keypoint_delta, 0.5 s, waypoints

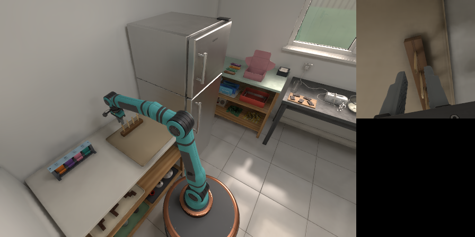R -444 890 941, 3 100 5, -81 0 59, 26. Base. Camera 1835, 0 67 74, 100 0 0

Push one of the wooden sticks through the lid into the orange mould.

R499528501501499499501500499 B500500500
